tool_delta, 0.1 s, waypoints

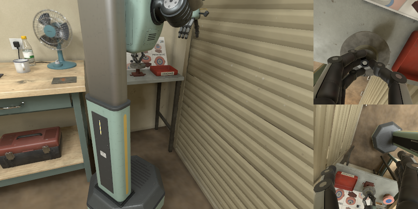R 203 110 1103, -1 100 -1, -69 -1 -73, 126, tips 0 -75 145, 23 74 147, 0 74 147, -23 74 147. L -130 355 1422, -1 100 1, 84 1 55, 14, tips 0 15 144, 23 -7 143, 0 -17 147, -23 -7 143. Base. Camera 1326, 3 46 89, 100 -6 0

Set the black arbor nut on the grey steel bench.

R500501500500500500500r500500500 L500499500500500467487t500489496i500499501m500513496r500499500 B500499500
